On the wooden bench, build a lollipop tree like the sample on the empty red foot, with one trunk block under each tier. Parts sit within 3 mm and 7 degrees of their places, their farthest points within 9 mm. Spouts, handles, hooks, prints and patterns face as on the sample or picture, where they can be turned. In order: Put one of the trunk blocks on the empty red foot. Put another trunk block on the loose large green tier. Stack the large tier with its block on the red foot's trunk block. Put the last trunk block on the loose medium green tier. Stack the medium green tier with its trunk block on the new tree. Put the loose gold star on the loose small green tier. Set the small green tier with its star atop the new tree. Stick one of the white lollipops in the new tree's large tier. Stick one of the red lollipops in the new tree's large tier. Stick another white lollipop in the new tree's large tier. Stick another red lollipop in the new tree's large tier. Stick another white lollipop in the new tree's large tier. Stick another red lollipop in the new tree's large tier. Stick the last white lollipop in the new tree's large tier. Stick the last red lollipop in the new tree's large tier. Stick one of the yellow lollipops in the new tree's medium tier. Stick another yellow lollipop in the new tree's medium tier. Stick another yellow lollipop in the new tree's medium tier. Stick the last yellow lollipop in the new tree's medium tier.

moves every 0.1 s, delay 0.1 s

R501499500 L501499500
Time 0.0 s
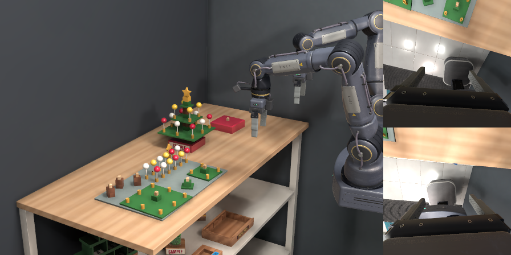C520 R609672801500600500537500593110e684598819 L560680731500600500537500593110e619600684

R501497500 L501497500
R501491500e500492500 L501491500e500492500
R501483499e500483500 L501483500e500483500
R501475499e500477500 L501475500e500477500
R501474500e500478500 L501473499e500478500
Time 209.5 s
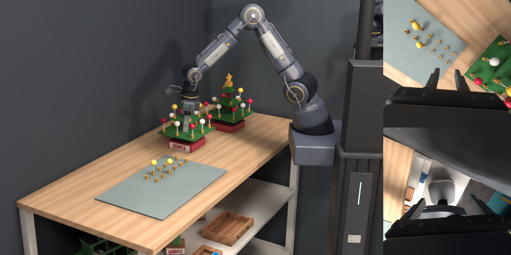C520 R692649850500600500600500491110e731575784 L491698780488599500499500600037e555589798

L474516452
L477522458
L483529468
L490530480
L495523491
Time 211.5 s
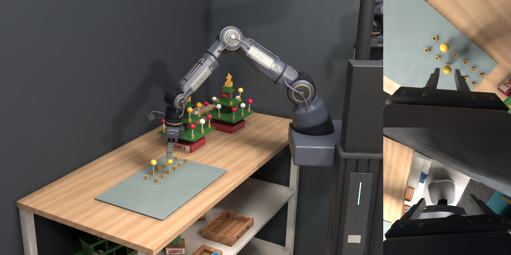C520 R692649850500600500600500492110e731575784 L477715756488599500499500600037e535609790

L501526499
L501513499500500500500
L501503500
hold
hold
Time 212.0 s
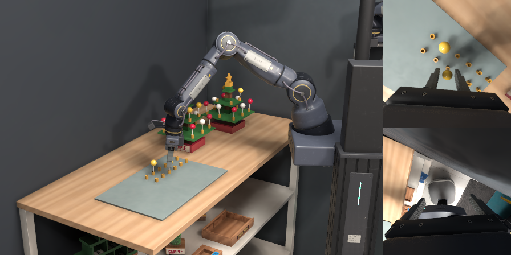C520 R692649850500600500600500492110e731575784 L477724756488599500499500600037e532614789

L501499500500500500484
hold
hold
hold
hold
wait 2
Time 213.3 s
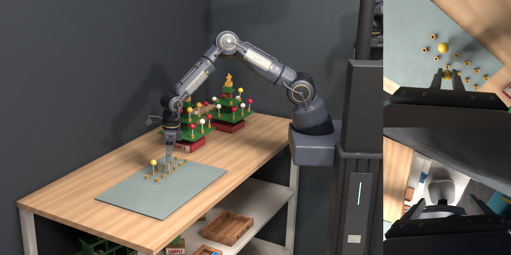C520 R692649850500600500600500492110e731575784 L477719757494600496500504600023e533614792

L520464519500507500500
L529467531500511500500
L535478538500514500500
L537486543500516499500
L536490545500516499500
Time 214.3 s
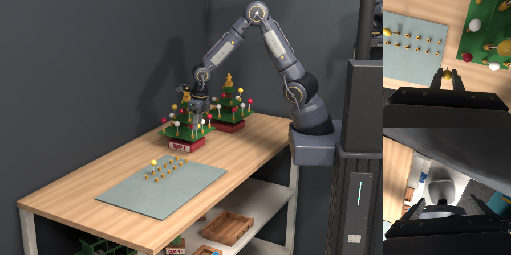C520 R692649850500600500600500492110e731575784 L506700795493600499544504590023e561585798

L527491550500516499500
L527491551500516499500
L526491551500516500500
L526491551501517500500
L525491551501516500500
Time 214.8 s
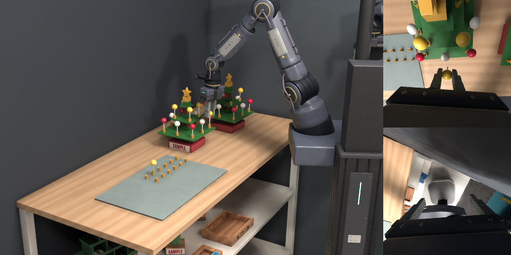C520 R692649850500600500600500492110e731575784 L519696821493600501568504573023e570580797

L525490552501516500500
L525490553500516500500
L524491551500516500500
L524491553500517500500
L524491551500516500500
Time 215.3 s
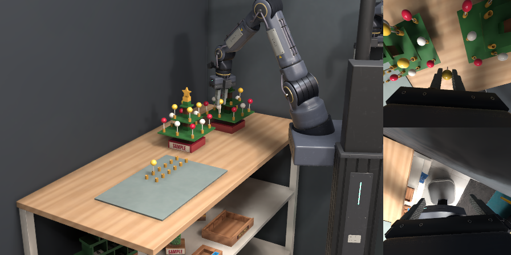C520 R692649850500600500600500491110e731575784 L532692848493600503586504551023e572580801

L523491551501515499500
L522491548501512499500
L520492543500508500500
L515493532
L510495520501501500500
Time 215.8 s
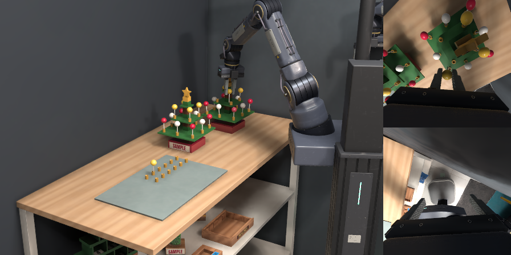C520 R692649850500600500600500491110e731575784 L543688872494600504595504532023e573583812

L504497509
hold
hold
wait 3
L501500498
hold
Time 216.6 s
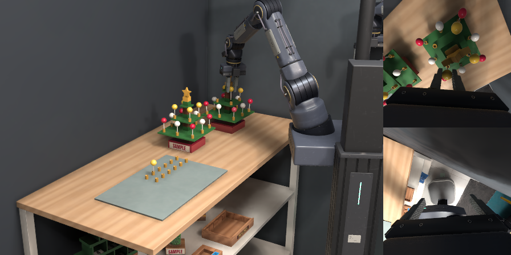C520 R692649850500600500600500491110e731575784 L545687876495600505595504532023e574583814

L500499498
hold
hold
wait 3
L502502499
L503505499499500500500
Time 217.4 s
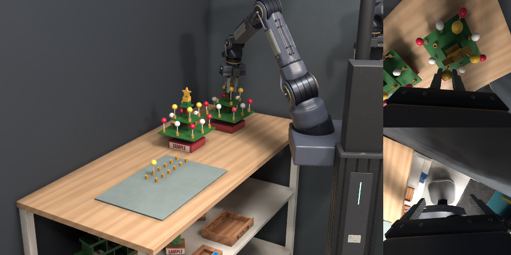C520 R692649850500600500600500492110e731575784 L545687876495600505595504532023e574583814

L502509499
L501509499
L500508497503500498500
L500506497506500496500
L500503497505500497500
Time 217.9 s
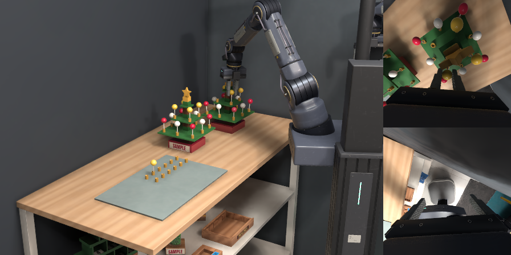C520 R692649850500600500600500492110e731575784 L545691876496600505595503532023e573585816

L501501498
hold
hold
L500499499
hold
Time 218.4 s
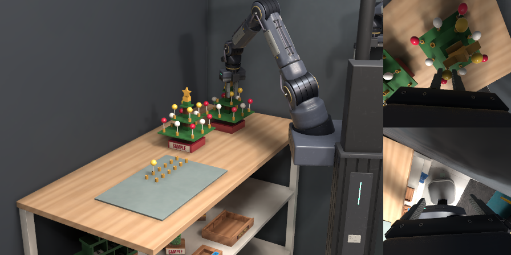C520 R692649850500600500600500492110e731575784 L545692875498600509595499532023e572584815

hold
hold
L501499499500500500514
hold
hold
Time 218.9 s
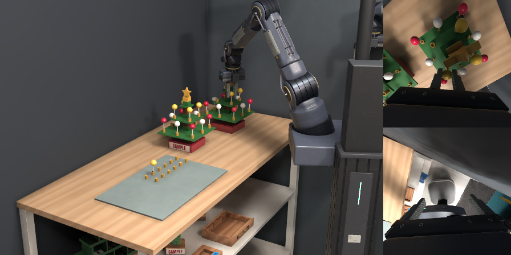C520 R692649850500600500600500491110e731575784 L545692875498600509595499532023e572584815

hold
hold
hold
hold
hold
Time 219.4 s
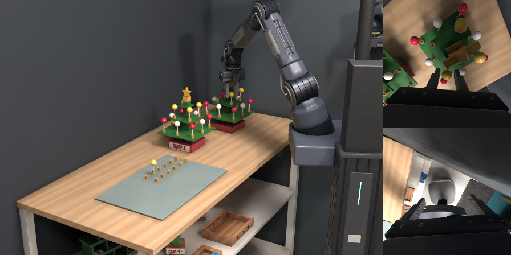C520 R692649850500600500600500492110e731575784 L545692875498600509595499532037e572584815

L500498499
L500490499
L499481497
L497477488
L493479475
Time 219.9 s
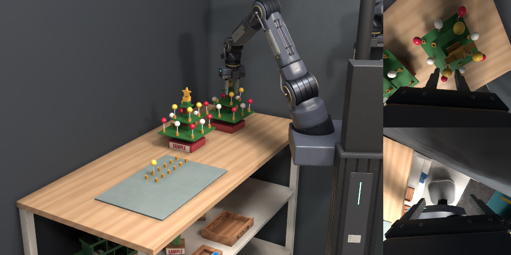C520 R692649850500600500600500492110e731575784 L545688875498600509595499532037e573583813

L487489460500501500500
L483499448
L481507443501501500500
L480509443501501500500
L479510444
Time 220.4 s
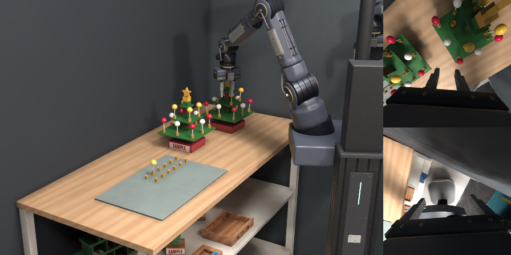C520 R692649850500600500600500492110e731575784 L537686852498599510595498531037e573579798

L478510445500501501500
L476510445500502501500
L475510446
L472511446
L471511447499502500500
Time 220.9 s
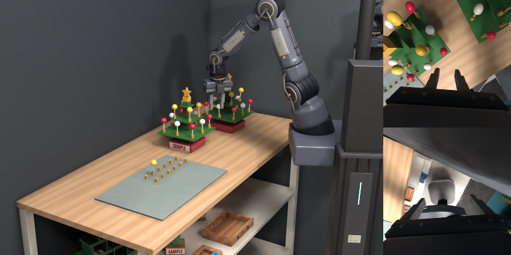C520 R692649850500600500600500491110e731575784 L524691825498599511596499529037e574577791

L469511448
L469510450500502501500
L468510451
L466510451500502501500
L464511452
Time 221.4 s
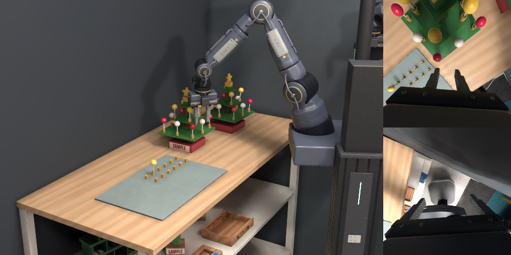C520 R692649850500600500600500491110e731575784 L508697799498599511596499526037e565582795

L463511453
L461511454500501501500
L461510456501502501500
L461510458
L459510458500501501500
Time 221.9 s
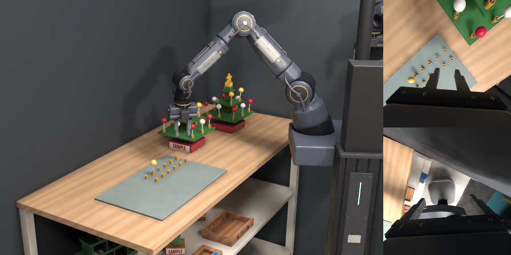C520 R692649850500600500600500492110e731575784 L488703776498599511597499524037e548595795

L458511460500501501500
L457512460500501501500
L461515464
L467518470500501501500
L479519481
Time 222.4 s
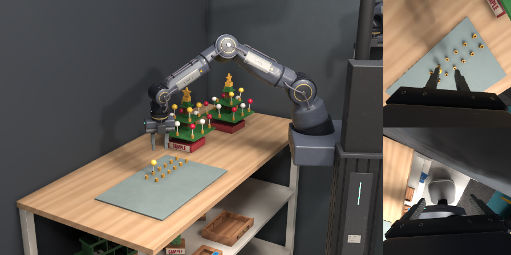C520 R692649850500600500600500492110e731575784 L466710757498599511598500522037e531616785

L489516491
L497509498
hold
hold
hold
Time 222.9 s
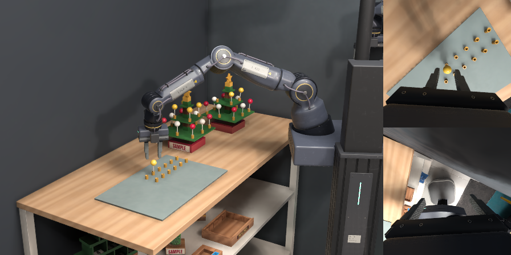C520 R692649850500600500600500491110e731575784 L462715753497599511598500521037e527625780

hold
hold
hold
L501498500
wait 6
L501514500
L501526500
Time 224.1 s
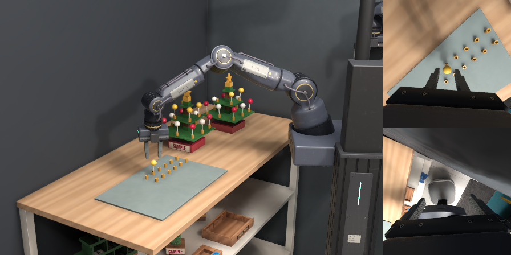C520 R692649850500600500600500492110e731575784 L462715753497599511598500521037e527625780

L501525500
L501512500
L501503500
hold
hold
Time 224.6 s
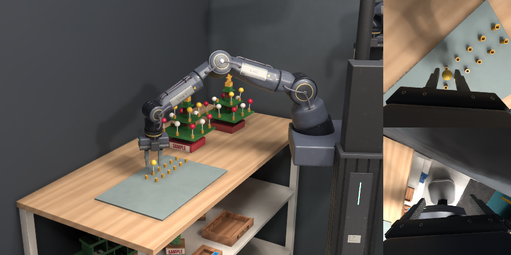C520 R692649850500600500600500492110e731575784 L462724754497599511598500521037e525630779

L501500499500500499484
hold
hold
hold
hold
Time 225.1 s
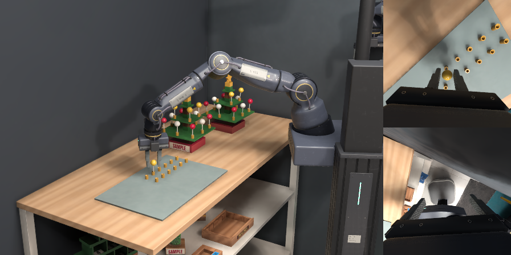C520 R692649850500600500600500491110e731575784 L462724753498599511598499521025e525631779

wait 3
L500492501498500498496
L500486501496500495509
L500480502
L505480503
L517476511500502500500e509473516
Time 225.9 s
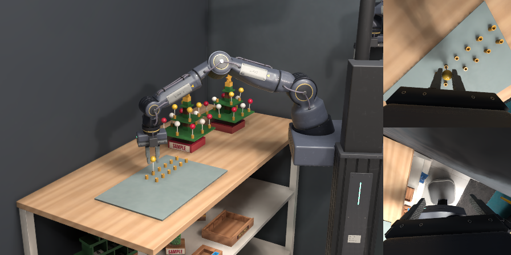C520 R692649850500600500600500491110e731575784 L462720754503600508598496521023e525630780

L530474520500506500500
L541477528500511500500
L546483530500514499500
L547487532500516499500
L547488535500518499500
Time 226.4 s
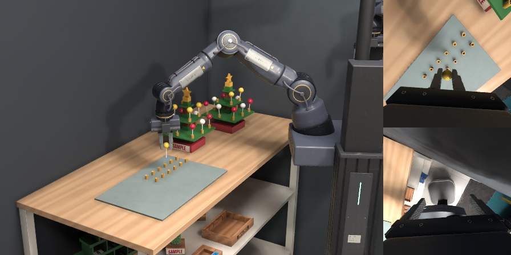C520 R692649850500600500600500491110e731575784 L477709764503600507600496509023e534611790

L545488536500518499500
L544488538500518500500
L541488538500517500500
L539488540500517499500
L537488543500518499500
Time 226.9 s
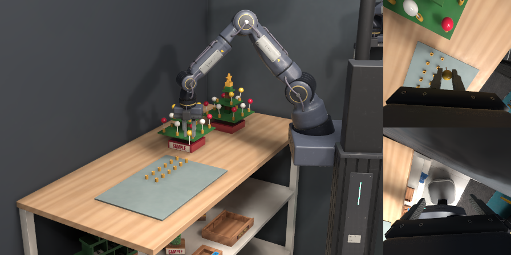C520 R692649850500600500600500491110e731575784 L499704783505600506597496478023e551592796

L535488544500517500500
L533487547501518500500
L530487548501518500500
L526487548500517499500
L524487550500517499500
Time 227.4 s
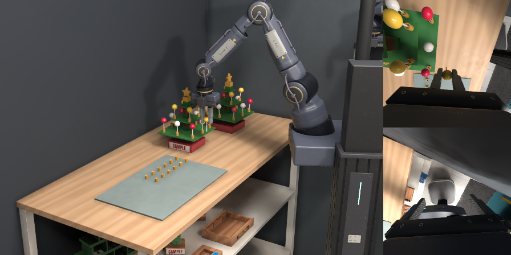C520 R692649850500600500600500492110e731575784 L516698806507600504586496449023e565582795

L522487553500518500500
L519488552500518500500
L516487554500518500500
L512488554501517500500
L509488554501517500500
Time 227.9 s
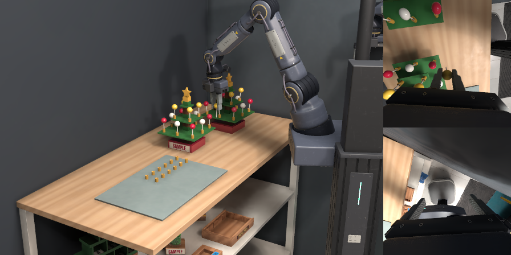C520 R692649850500600500600500492110e731575784 L527691833508600501565495424023e569581797

L507488555501518499500
L505488555500518500500
L503489556500517500500
L500489555501516500500
L499490555501515500500
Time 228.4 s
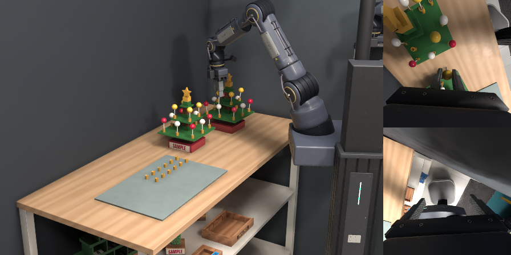C520 R692649850500600500600500492110e731575784 L530686861508600498539495408023e566586809

L498496550501511500500
L498502546500508500500
L498508529
L500510515
L500507503
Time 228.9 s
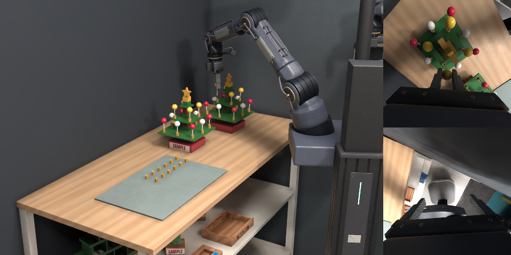C520 R692649850500600500600500492110e731575784 L529685886508600496522495403023e562597825

hold
hold
L501499499
hold
hold
L501499498
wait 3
